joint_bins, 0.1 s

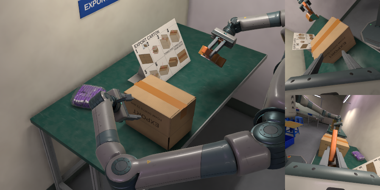R joints 7 91 -27 97 -9 66 -115, 479 -424 306, 23 94 -26, 97 -19 15, 22. L joints 77 40 -80 89 120 -61 -100, 636 60 250, -10 -75 -66, -70 52 -49, 80. Torso joints 743. Base. Camera 99 956 1204, 37 -67 -64, -88 -48 0

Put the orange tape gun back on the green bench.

132 123 130 119 110 131 140 0 123 127 132 125 130 126 113 159 128 128 128 128
